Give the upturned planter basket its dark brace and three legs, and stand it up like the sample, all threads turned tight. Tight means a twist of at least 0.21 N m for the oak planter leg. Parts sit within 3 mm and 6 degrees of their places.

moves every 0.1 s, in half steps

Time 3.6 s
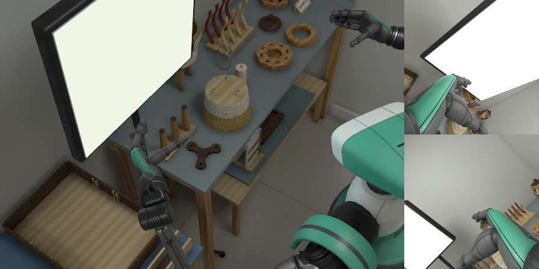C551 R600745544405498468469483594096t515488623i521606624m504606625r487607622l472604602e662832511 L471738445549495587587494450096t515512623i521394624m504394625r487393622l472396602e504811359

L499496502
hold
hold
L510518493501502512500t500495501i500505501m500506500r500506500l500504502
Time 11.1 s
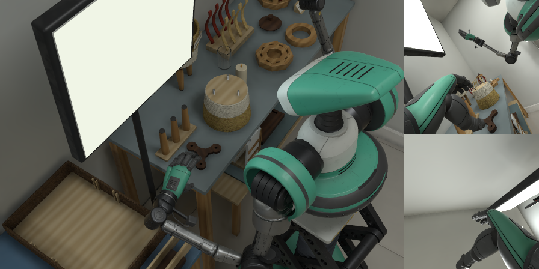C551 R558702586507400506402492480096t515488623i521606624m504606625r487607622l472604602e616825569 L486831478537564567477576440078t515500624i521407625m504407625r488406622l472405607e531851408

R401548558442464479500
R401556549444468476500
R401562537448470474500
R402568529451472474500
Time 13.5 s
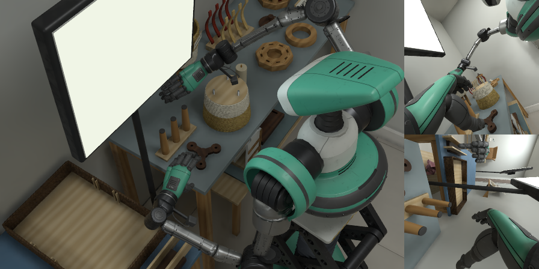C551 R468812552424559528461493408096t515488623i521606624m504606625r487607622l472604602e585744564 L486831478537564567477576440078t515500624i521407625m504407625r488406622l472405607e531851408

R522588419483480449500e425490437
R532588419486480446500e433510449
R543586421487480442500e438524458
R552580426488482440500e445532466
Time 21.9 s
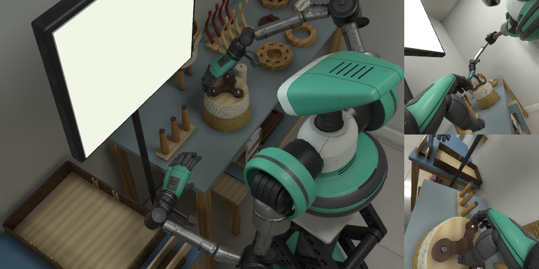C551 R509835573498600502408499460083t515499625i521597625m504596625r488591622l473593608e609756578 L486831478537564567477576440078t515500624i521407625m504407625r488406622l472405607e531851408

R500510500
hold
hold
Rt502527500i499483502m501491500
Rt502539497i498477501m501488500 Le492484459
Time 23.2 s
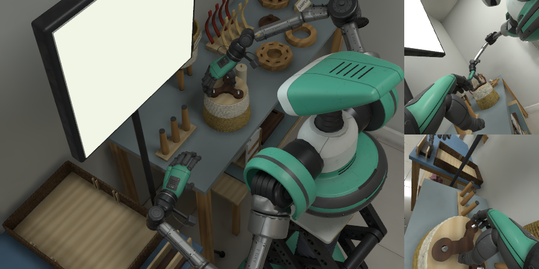C551 R509836573499600503408500460082t515500625i521597625m503596625r488590622l473593608e608757578 L486831478537564567477576440078t515500624i521407625m504407625r488406622l472405607e520827377

Rt502536498i498477501m501488500l500499501 L502500501e467430462
Rt501516501i499490501m501494500l500500501 L510502522500494500500e484462481
Rt500499500i500501500m500501500 L525504550500486500500e503498497
Rr500501500l500501499 L537506574500478500500e506508502
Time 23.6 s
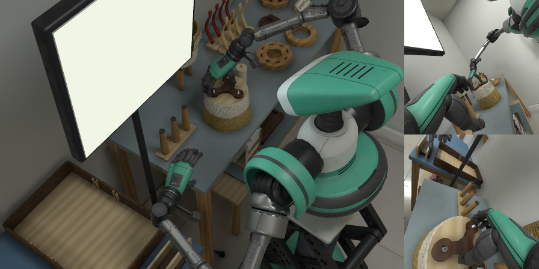C551 R509836573499600503408500460084t515498624i521597625m504597625r488590622l473592608e608757578 L488831484533564569480576438078t515500624i521407625m504407625r488406622l472405607e516819372

Rt500499500i500502500m500502500r500502500l500503499 L545508586499474502500e499506504
R500500500t500499500i500502500m500502500r500504500l500505498e506512505 L535504564499480502500e495504506
Rt500498500i500503500m500504500r500504500l500506498e512532513 L516500527e497502503
R501500498m500503500r500503500e516546516
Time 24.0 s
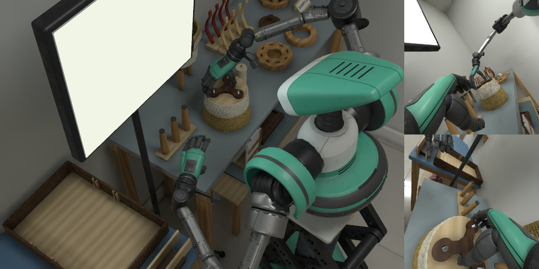C551 R509836573499600502408500460089t515496624i521601625m503600625r488594622l473595607e609760580 L495833496524565572488575435078t515500624i521407625m504407625r488406622l472405607e515819373

Rt500498500i500500501m500501500r500505500l500503498e518550516 L500498500
Rr500506500l499505497e512554513
R498500499i500498500l499504498e512554510 Le502502501
Rm501499500e514570512
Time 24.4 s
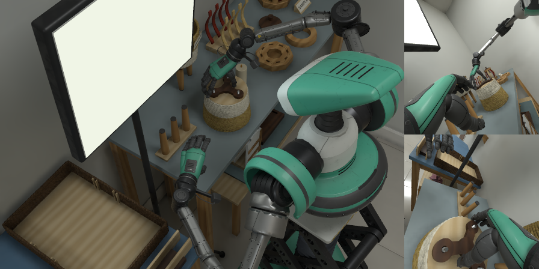C551 R508836572498600503408499460092t515494624i521601626m503601625r488600622l472600604e612770582 L495833496524565572488576436078t515500624i521407625m504407625r488406622l472405607e515820373

Re512564508
Re510552503
Re507552501 L500498500
Rl500499501e501554498
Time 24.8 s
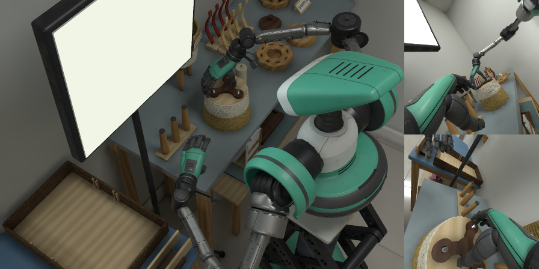C551 R509836573498600502408499460091t515494624i521600625m504600625r488600622l472601604e614783583 L495833496524565572488576436078t515500624i521407625m504407625r488406622l472405607e515820373

Re498556496
Re498554493
Re496554492
R498498499502498501500e493556489
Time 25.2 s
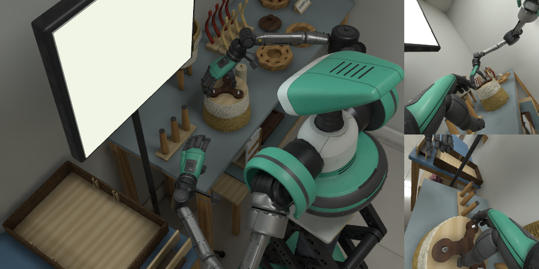C551 R509836573498600502408499460091t515494624i521600625m504600625r488600622l472600605e614795582 L495833496524565572488576436078t515500624i521407625m504407625r488406622l472405607e515820373

Re490558487
Re487556484
Re484558479
R500496500e483554477 L505500507500498500500
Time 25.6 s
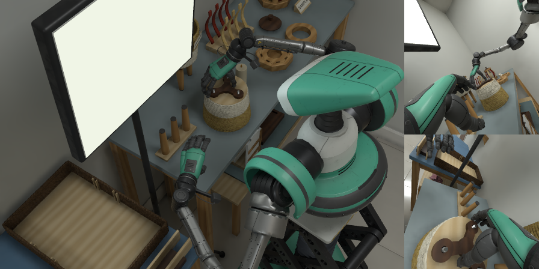C551 R509836573498600503408499460091t515494624i521600625m504600625r488600622l472600605e612807578 L495833496524565572488576436078t515500624i521407625m504407625r488406622l472405607e515820373

R500486500e485528487 L522504542500488500500
R501478498e490504497 L538506576500478500500
R500474500501502498500 L537504574500478500500e436474519
R500478500 L532504556500482500500
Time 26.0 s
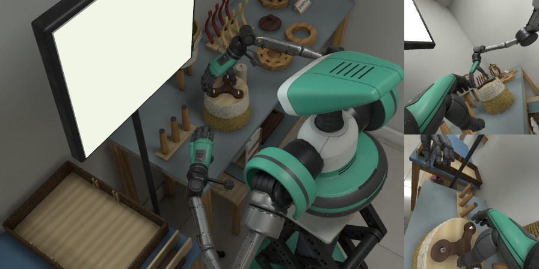C551 R509832573499600503408500460091t515494624i521600625m504600625r488600622l472600605e609811577 L500834509515565574496575434078t515500624i521407625m504407625r488406622l472405607e506817376

R498482499500502500500 L525504548500486500500
R498482499 L525500548500486500500
R500480500500504500500 L523502543500486500500
R500478500498508499500 L519504540500486500500
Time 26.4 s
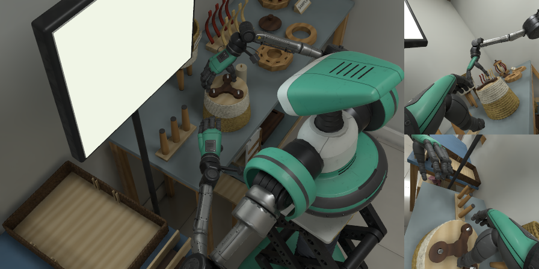C551 R509828573499600503407500462091t515494624i521600625m504600625r488600622l472600605e609809577 L505835519508565575504575434078t515500624i521407625m504407625r488406622l472405607e491809384

R500478500497510500500 L519504537500488500500
R500480500499510502500 L520502535499490502500
R500478500500512500500 L522502539499488502500
R500468500498518499500 L529504556500484500500
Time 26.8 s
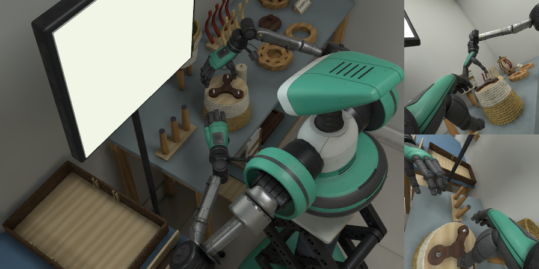C551 R509824573499600502405499469091t515494624i521600625m504600625r488600622l472600605e608808578 L509835526501566575508575434078t515500624i521407625m504407625r488406622l472405607e486814395

R497454497500522500500e466528482 L539508575500478500500e509586594
R496444499502528501500e414586440 L544510587497476500500e526596614
R499446502498534499500e385596410 L544512590497474500500
R503452503497534497500e392562414 L533518575500480500500
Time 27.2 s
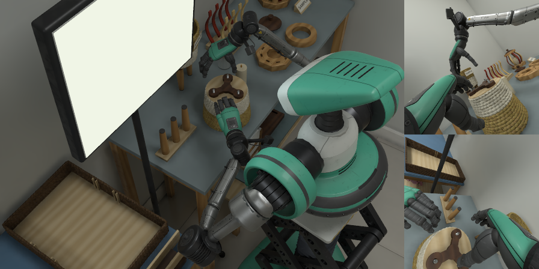C551 R508813573499600501400499490091t515494624i521600625m504600625r488600622l472600605e593820567 L518838545488567573521574436078t515500624i521407625m504407625r488406622l472405607e491833418

R503454503497530497500e409526431 L519526552500488500500
R503468500500522497500e441508455 L505534531500494500500
Re474500481 L499534517
L496528507
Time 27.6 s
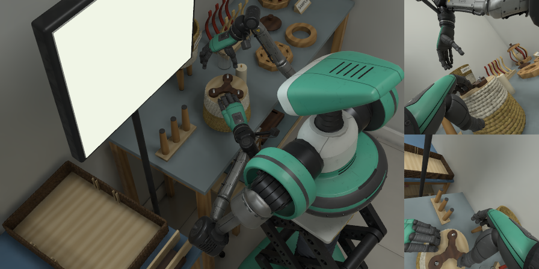C551 R509806573500600500400500506091t515494624i521600625m504600625r488600622l472600605e581824557 L520845554483567572524574437078t515500624i521407625m504407625r488406622l472405607e497840427

R500500500 L497524503
L500516500
hold
L499508502m500503500
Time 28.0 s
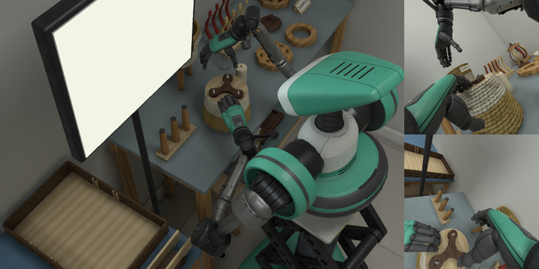C551 R509806573500600500400500506091t515494624i521600625m504600625r488600622l472600605e580823557 L520847554483566573524575438080t515500624i521405625m504404625r487405621l472405607e498840426

hold
Li500503501m500504501
Lm500505501r500502500
R496500499t500504500i500495500m500496500r500497500l500497501
R481502492500498500500t500510500i500490500m500491500r500491500l500493503 Li500504500m500506500r500503500
R460506482500496500500t500512500i500487500m500488500r500488500l500492503
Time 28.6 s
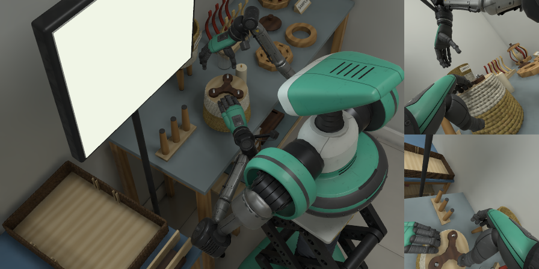C551 R507806572500600500400500506082t515498624i521595625m504596625r488597622l472596606e580823557 L520847554483566573524575438080t515500624i521406625m504404625r487405621l472405607e498841426

R435510469499494502500t500512500i500487500m500488500r500488500l500493503
R419514460499494502500t500512500i500487500m500488500r500488500l500490502 Li500504501m500506501r500502501
R417528459500494500500t500505500i500494500m500490500r500490500 Lm500506501
R422542463500494500500t500504500i500495500m500495500r500495500 Lm500507501
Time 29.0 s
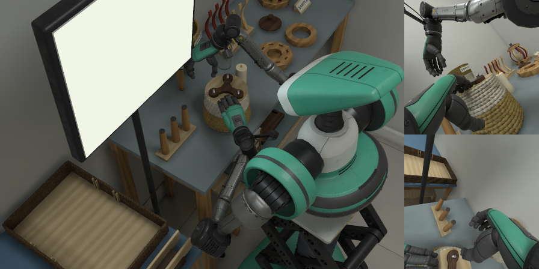C551 R491810564501600500400501501053t515512624i521580625m504581625r488581622l472584610e572820553 L520847554483566573524575438079t515500624i521406625m504405625r487406622l472405607e498841426

R432560469t500503500i500498500m500497500r500497500l500497500
R443570475500496503500l500497500
R451572477t500504500i500498500m500498500e500516484 Lm500507500r500502500
R459568481t501513498i500492499m500496499e504512493
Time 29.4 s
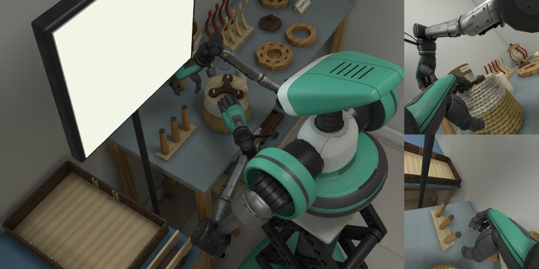C551 R479822558501600500400501498048t515515624i521578625m504578625r488578622l472581610e570822548 L520847554483566573523575438079t515500624i521406626m504405625r487406622l472405607e498841426

R473558488t500504500i500498500m500499500 Lm500508500
R488542495t500498500i500502500m500501500 Lr500502500
R497520500
R500506503500498500500 Li500504500
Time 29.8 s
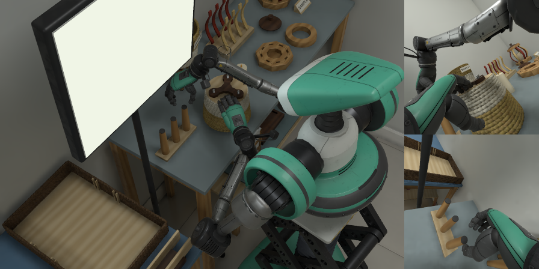C551 R475833556500600500400500498044t515518624i521576625m504577625r488578622l472580610e571824547 L520847554483566573523575438078t515500624i521407626m504406625r487406622l472405607e498841426

Lm500508500
hold
hold
R500504500 Lm500509500
R503518500
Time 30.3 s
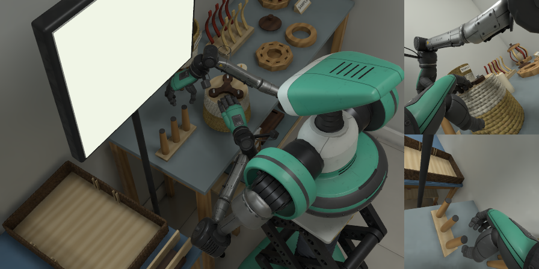C551 R475833556500600500400500497045t515517624i521577625m504578625r488578622l472580610e571825547 L520847554483566573523575438078t515500624i521407625m504406625r487407622l472405607e498841426

R506532502 Lr500501500
R504548501e523518507 Li500503501
R503560500e523518507
R502558501
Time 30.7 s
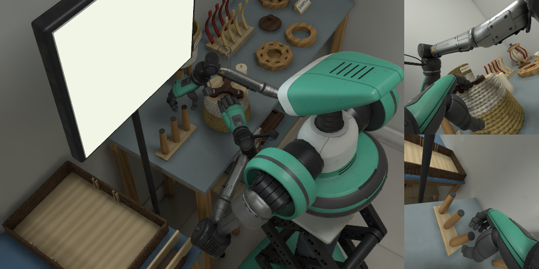C551 R476843556500600500400500497046t515517624i521577625m504578625r488578622l472580610e575828548 L520847554483566573523575438078t515500624i521407626m504406625r487406622l472405607e498841426

R499546502
R500526500
R500508500
Lm500510500
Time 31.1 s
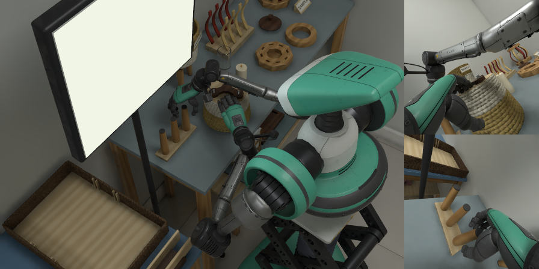C551 R476849556500600500400500497046t515517624i521577625m504578625r488578622l472580610e577830547 L520847554483566573523575438078t515500624i521407626m504406625r487406622l472405607e498841426

Li500503500
Rt500502500i500498500m500498500r500497500l500499500
Rt500505500i500496500m500495500r500495500l500496500
R499500502i500496500r500495500
Rt500504500i500496500m500496500r500495500l500496500
Rt500503500i500496500m500496500r500495500l500496500
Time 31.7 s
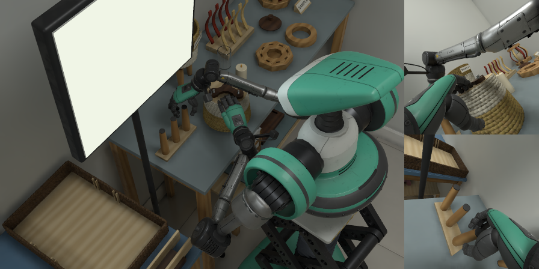C551 R476849556500600500400500497036t515521624i521573625m504573625r488573622l472576610e577830547 L520847554483566573523575438078t515500624i521407625m504406625r487406622l472405607e498841426

Rt500503500i500496500m500496500r500495500l500496500 Lr500501500
Rt499503500i500496500m500496500r500494500l500496500 Lr501500500
Rt499504500i500496500m500496500r500494500l500495500
Ri500496500m500496500r500494500l501495500 Lm500511500
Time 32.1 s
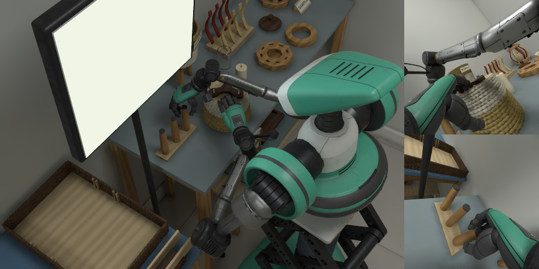C551 R476849556500600500400500497028t515525624i521568625m504568625r488566622l472571610e577830547 L520847554483566573523575438078t515500624i521407625m504406625r488406622l472405607e498841426

Rt500504500i500496500m500496500r500494500l501494500 Lr499500500
Rt500504500i500496500m500496500r500494500l500494500
Rt500504500i500496500m500496500r500494500l500495500
Rt500504500i500496500m500495500r500494500l500494500
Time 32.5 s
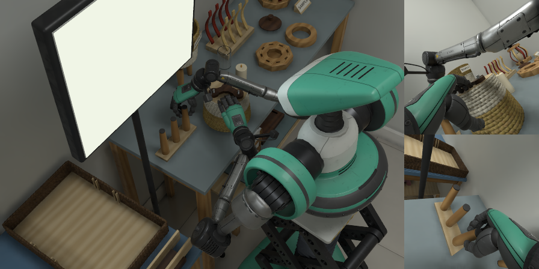C551 R476849556500600500400500497020t515528624i521563625m504563625r488558622l472564610e577830547 L520847554483566574523575438078t515500624i521407625m504406625r487406622l472405607e498841426

Rt501506499i500498500m500499500r500500499l500497500
Rt502520493i499491497m500496498r500502500
Rt504533486i499485494m500492496r500503500
Rt504535484i499481492m500490495
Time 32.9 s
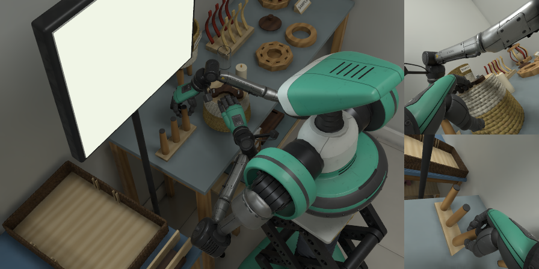C551 R476849556500600500400500497016t515531624i521563625m504563626r488558622l472561610e577830547 L520847554483566574523575438078t515500624i521407625m504406625r487406622l472405607e498841426

Rt502527489i499483494m500489496r500499500l500499500
Rt502522491i499484494m500490496l500498500 Li500502500
Rm501490496
hold
Lm500512500
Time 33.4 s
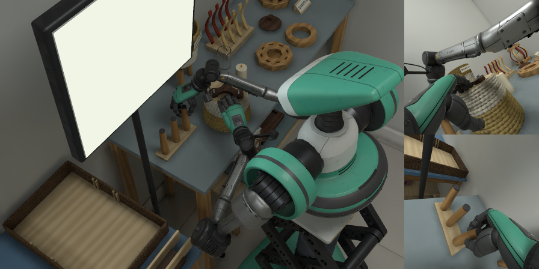C551 R476849556500600500400500497015t515532624i521563625m504563625r488557622l472559610e577830547 L520847554483566574523575438078t515500624i521407625m504406625r487406622l472405607e498841426

hold
hold
R499498502
R499482502
R500464500
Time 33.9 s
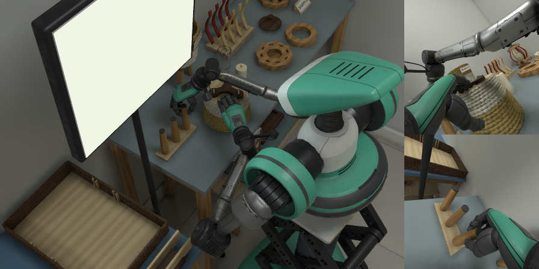C551 R475847557500600500400500497015t515532624i521563625m504563625r488557622l472559610e577830547 L520847554483566574523575438078t515500624i521407625m504406625r487406622l472405607e498841426

R504448501500490500500
R509438505500478500500t502525491 Li500502501
R511438509500466500500t502528488i499482493m500489495
R515440510500454500500t502525491i499484495m500490496
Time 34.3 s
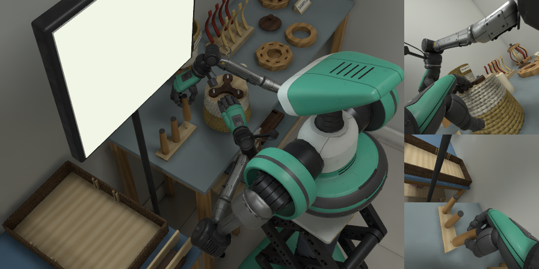C551 R477834557500600500403500477015t515532623i520563625m504563625r488557622l472559610e574824551 L520847554483566574523575438078t515500624i521407626m504406625r487406622l472405607e498841426

R521432512498440499500t501523492i500485495e489438543
R527418515498428499500t502526490i500483494m501489496e489410559
R530410517498420499500t503530487i499481492m501488495e486388556 Li500502500
R533412517498416499500t504533485i498480492m501487494e484378541
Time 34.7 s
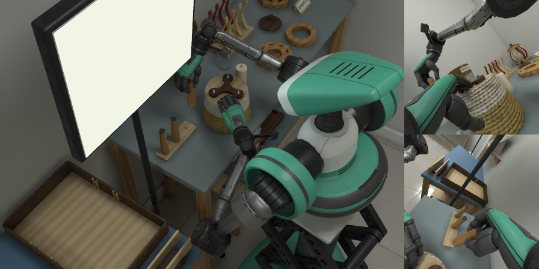C551 R483817560501600500429501429015t514533624i521562625m503563626r488557622l472559610e571807561 L520847554483566574523575438078t515500624i521407626m504406625r487406622l472405607e498841426

R537426521498414499500m501486494e483378523
R543448526497414500500e482390506
R551472533497414500500e484408491 Li500502500
R554490532500418500500e482428484
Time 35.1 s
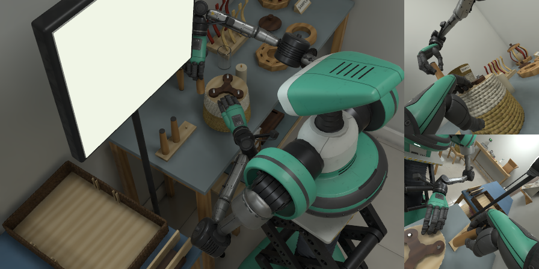C551 R493807565500600500486500401014t514533624i520562625m503563625r488557622l472559610e568783564 L520847554483566574523575438078t515500624i521407625m504406625r487406622l472405607e498841426

R543500526500438500500e485448487 Lm500512499
R531502519500458497500e492456488
R525504514500466497500t503529487i500481492m502487494e493454489
R522504514501468498500t502524491i500484494m502489495e498456487
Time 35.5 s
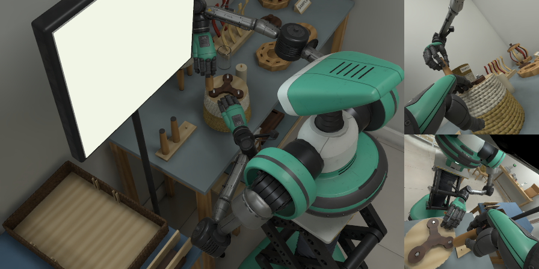C551 R500807569500600500520500402014t514533624i521562625m504563625r488557622l472559610e566773562 L520847554483566574523575438078t515500624i521407625m504406625r487406622l472405607e498841426

R520506514500474500500e498468490
R517510511498482499500t502522492i498486495e498482493
R510508506498490499500e497490497
R503504503 Li500501500
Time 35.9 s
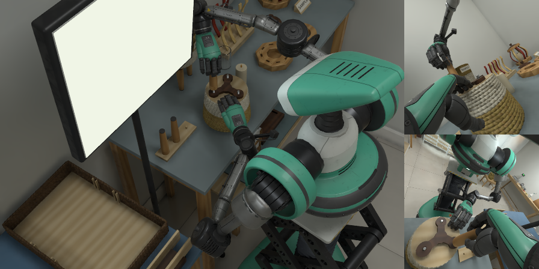C551 R503809571500600499531499405015t514532624i521562625m504563625r488557622l472559610e566768560 L520847554483566574523575438078t515500624i521407625m504406625r487406622l472405607e498841426

Lm500512500
hold
hold
Lm500513500
R498502499
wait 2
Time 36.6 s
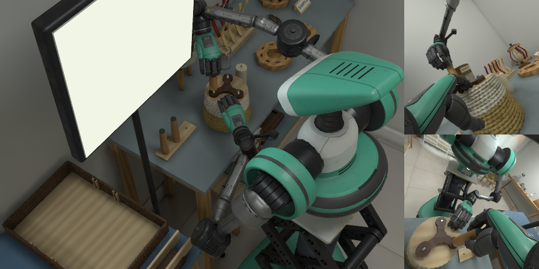C551 R503809571500600499531499405015t514532624i521562625m504563625r488557622l472559610e565768560 L520847554483566574523575438078t515500624i521407625m504406625r487406622l472405607e498841426

R499500502
hold
hold
R502502501
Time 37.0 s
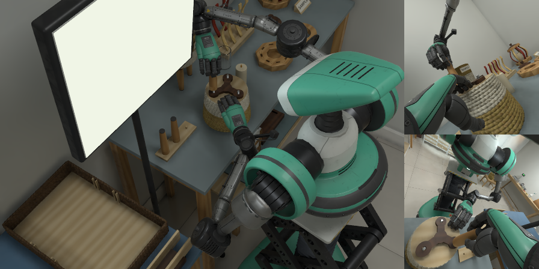C551 R503809571500600499531499405015t514532624i521562625m504563625r488557622l472559610e565768560 L520847554483566574523575438078t515500624i521407625m504406625r487406622l472405607e498841426

R502504501
R502508501
R502510501
R500510503
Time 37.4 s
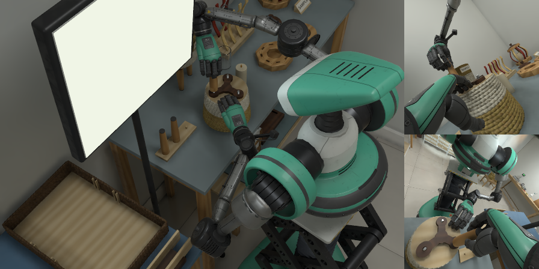C551 R503811571500600499531499405015t514532624i521562625m504563625r488557622l472559610e566768561 L520847554483566574523575438078t515500624i521407625m504406625r487406622l472405607e498841426

R499510502
R500512500
R500510500
R500506500
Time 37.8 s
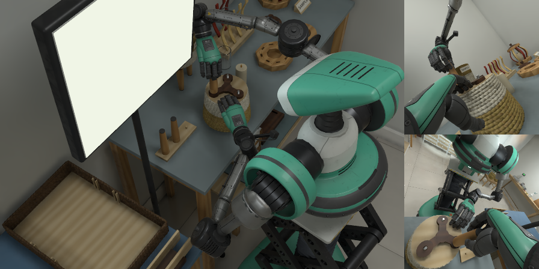C551 R503813571500600499531499405015t514532624i521561625m504563625r488557622l472559610e567769562 L520847554483566574523575438078t515500624i521407625m504407625r487406622l472405607e498841426

Rt504525490
Rt504529488i499484494m500488495 Li500501501
Rt505532486i499482493m500487495
Rt505534485i499481492m501487494 Lm500513499
R497502500500506500500t505533485
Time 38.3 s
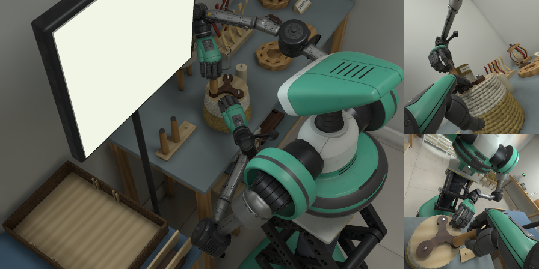C551 R503813571500600499531499405015t514532624i520561625m503563625r488557622l472559610e567769562 L520847554483565574523575438078t515500624i521407626m504407625r487406622l472405607e498841426

R493502499500516500500
R494502500500526500500
R496502502500538500500
R496504502500568500500 Li500502499
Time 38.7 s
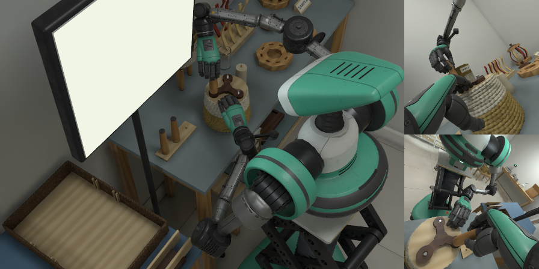C551 R503813571501600500513500401015t515532624i520562625m504563625r488557622l472559610e572768566 L520847554483565574523575438078t515500624i521407626m504407625r487406622l472405607e498841426

R497504500502594501500
R497504500500606500500 Lm501512499
R496504502500610500500
R496504502500612500500e601454520
